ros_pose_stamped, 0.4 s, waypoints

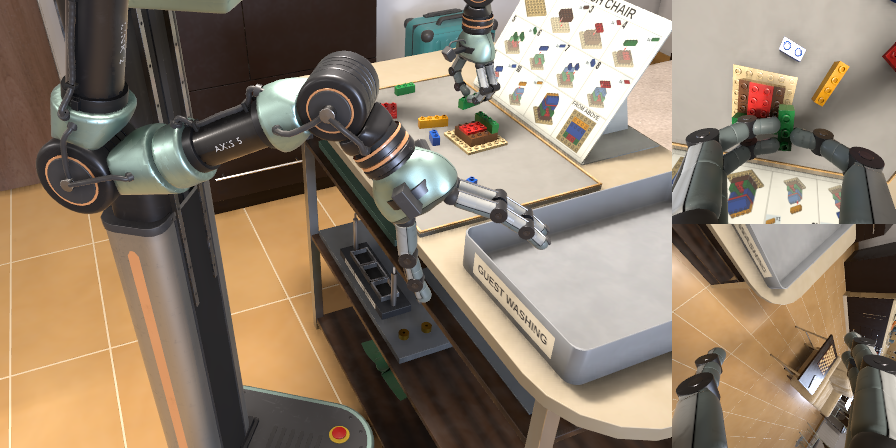R 418 -241 243, 63 -1 -77, 77 9 63, 126, tips 0 -75 146, 12 74 147, -12 74 147. L 351 488 87, 0 1 -100, -73 68 0, 10, tips 0 15 130, 12 -12 131, -12 -12 130. Base. Camera 433 -827 712, -23 78 -59, 97 26 -3
right_pose: {position: {x: 0.4184, y: -0.2409, z: 0.2429}, orientation: {x: 0.637, y: 0.694, z: 0.225, w: 0.250}}
right_gripper: {position: 0.1261}
right_thumb: {thumb_x: 0.0000, thumb_y: -0.0749, thumb_z: 0.1456}
right_index: {index_x: 0.0115, index_y: 0.0737, index_z: 0.1467}
right_middle: {middle_x: -0.0115, middle_y: 0.0737, middle_z: 0.1467}
left_pose: {position: {x: 0.3506, y: 0.4876, z: 0.0871}, orientation: {x: -0.398, y: 0.917, z: 0.003, w: 0.002}}
left_gripper: {position: 0.0096}
left_thumb: {thumb_x: 0.0000, thumb_y: 0.0149, thumb_z: 0.1297}
left_index: {index_x: 0.0115, index_y: -0.0117, index_z: 0.1307}
left_middle: {middle_x: -0.0115, middle_y: -0.0118, middle_z: 0.1303}
base: {forward: 0.0000, left: 0.0000, turn_left: 0.000}

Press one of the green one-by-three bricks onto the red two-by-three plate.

right_pose: {position: {x: 0.4184, y: -0.2406, z: 0.2430}, orientation: {x: 0.637, y: 0.694, z: 0.225, w: 0.250}}
right_index: {index_x: 0.0115, index_y: 0.0736, index_z: 0.1468}
right_middle: {middle_x: -0.0115, middle_y: 0.0736, middle_z: 0.1468}
left_pose: {position: {x: 0.3491, y: 0.4687, z: 0.0800}, orientation: {x: -0.330, y: 0.944, z: -0.002, w: -0.002}}
left_gripper: {position: 0.0000}
left_thumb: {thumb_x: 0.0000, thumb_y: 0.0079, thumb_z: 0.1256}
left_index: {index_x: 0.0115, index_y: -0.0058, index_z: 0.1277}
left_middle: {middle_x: -0.0115, middle_y: -0.0059, middle_z: 0.1274}
base: {forward: -0.0001, left: 0.0001, turn_left: 0.000}
